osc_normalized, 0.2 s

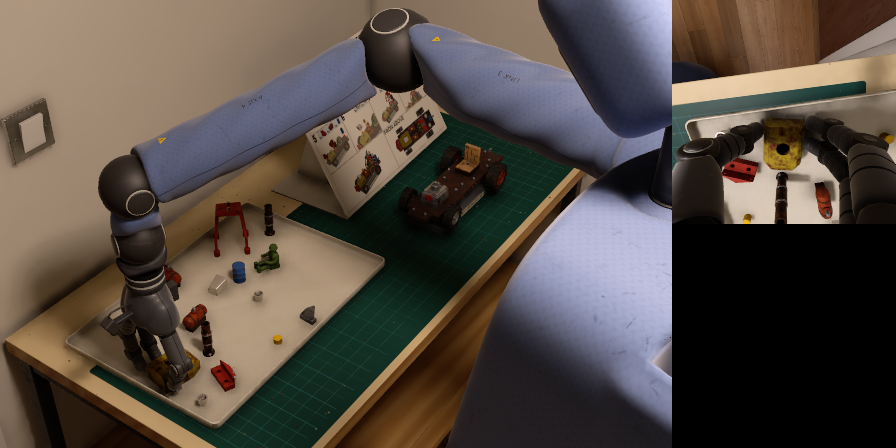R 763 182 36, -1 0 -100, 100 9 -1, 52, tips 0 -38 177, 15 36 178, -15 37 178. Base. Camera -299 648 1151, 63 -50 -59, -62 -78 -1

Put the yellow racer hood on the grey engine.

[0.000, 0.000, 0.000, 0.000, 0.000, 0.000, 0.52, 0.000, -0.017, 0.000, 0.000, -0.009, 0.000, 0.000, 0.018, 0.000, 0.000, 0.000, 0.000]
